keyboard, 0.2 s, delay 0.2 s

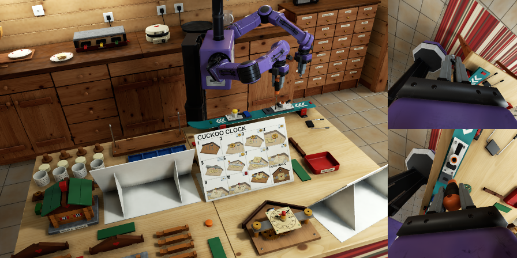R 409 850 1617, 2 100 2, 76 -1 -65, 33. L 617 909 1888, 0 100 0, 57 0 -82, 12. Base. Camera 1078, -4 57 82, 100 6 0

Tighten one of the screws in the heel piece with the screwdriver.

R> d1 w1 i1 e25 x32 L> x12
